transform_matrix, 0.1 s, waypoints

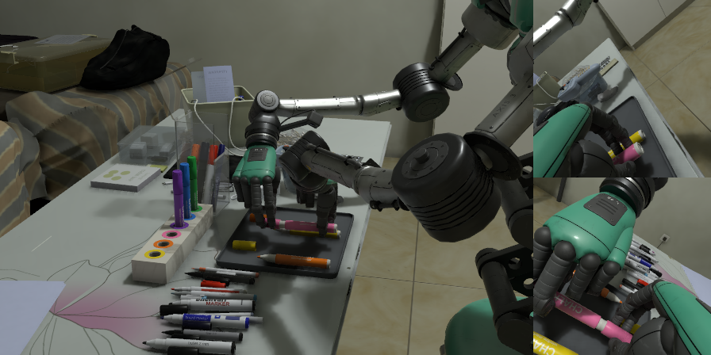R 573 -47 498, -13 18 -98, 10 98 17, 12, tips 15 34 124, 23 61 125, 6 61 125, -10 43 56, -22 42 51. L 471 -35 499, -2 -17 -99, 9 98 -17, 12, tips 14 -34 124, 23 -61 125, 6 -60 125, -10 -43 56, -22 -42 51. Base. Camera 415 1120 1016, 13 -93 -35, -99 -14 0
right matrix: -0.987 0.097 -0.127 0.573 0.073 0.981 0.178 -0.047 0.142 0.167 -0.976 0.498; gripper: 0.012; thumb: 0.015 0.034 0.124; index: 0.023 0.061 0.125; middle: 0.006 0.061 0.125; ring: -0.010 0.043 0.056; little: -0.022 0.042 0.051
left matrix: -0.996 0.091 -0.015 0.471 0.092 0.981 -0.171 -0.035 -0.001 -0.171 -0.985 0.499; gripper: 0.012; thumb: 0.014 -0.034 0.124; index: 0.023 -0.061 0.125; middle: 0.006 -0.060 0.125; ring: -0.010 -0.043 0.056; little: -0.022 -0.042 0.051
base: 0.000 0.000 0.000

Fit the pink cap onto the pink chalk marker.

right matrix: -0.998 0.030 -0.058 0.575 0.020 0.986 0.165 -0.046 0.062 0.163 -0.985 0.508; gripper: 0.000; thumb: 0.017 0.049 0.119; index: 0.022 0.054 0.123; middle: 0.006 0.054 0.122; ring: -0.011 0.042 0.056
left matrix: -0.991 0.108 0.081 0.478 0.092 0.980 -0.179 -0.036 -0.099 -0.170 -0.981 0.499; gripper: 0.000; thumb: 0.015 -0.049 0.119; index: 0.022 -0.054 0.123; middle: 0.006 -0.053 0.122; ring: -0.010 -0.042 0.056
